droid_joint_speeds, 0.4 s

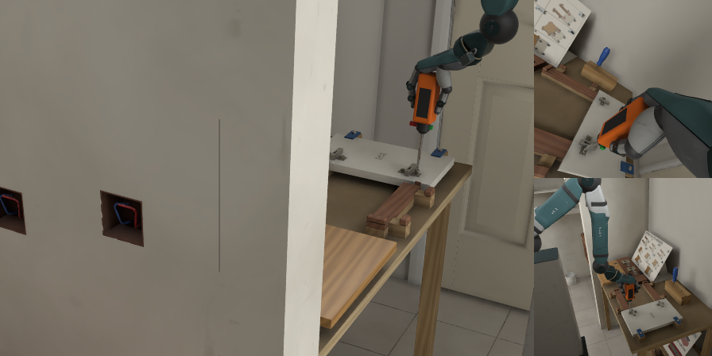R joints 98 47 138 -48 7, 23 -409 199, 6 -11 -99, -23 -97 9, 35, tips 9 19 124, 24 67 125, 8 70 126. Torso joints 921. Base. Camera 1769 135 825, -81 -43 -41, -48 88 2

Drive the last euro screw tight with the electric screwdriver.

[0.00, 0.01, -0.01, -0.01, 0.00, 0.79, 0.000, 0.000, 0.000, 0.000, 0.000, 0.000, 0.000, 0.000, 0.000, 0.000, 0.000, 0.000, 0.000]
